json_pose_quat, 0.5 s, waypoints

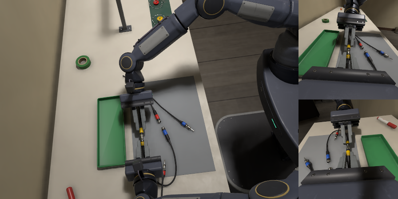R 641 16 44, 0 84 -54, 100 0 0, 12. L 640 82 44, 2 -92 -40, -100 -2 0, 12. Camera 576 309 795, 3 -46 -89, -99 10 -9
{"right": {"position": [0.641, 0.016, 0.044], "rotation": [0.340, -0.621, -0.621, -0.337], "gripper": 0.012}, "left": {"position": [0.640, 0.082, 0.044], "rotation": [0.384, 0.597, -0.587, 0.390], "gripper": 0.012}}

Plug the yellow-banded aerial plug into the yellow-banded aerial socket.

{"right": {"position": [0.638, 0.018, 0.046], "rotation": [0.347, -0.615, -0.621, -0.340], "gripper": 0.000}, "left": {"position": [0.638, 0.080, 0.044], "rotation": [0.392, 0.590, -0.586, 0.393], "gripper": 0.000}}
